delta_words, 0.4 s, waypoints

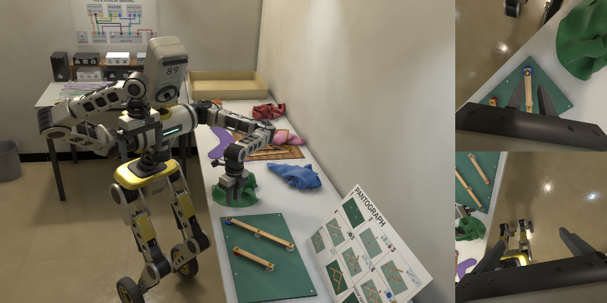R -232 577 963, 0 100 0, -71 0 -70, 110. L 60 878 1130, 0 100 0, 71 0 70, 27. Base. Camera 999, 2 51 86, 100 -5 0

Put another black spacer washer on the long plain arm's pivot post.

R right 0 L right 59 up 23 away 70 ccw 4 B500500500
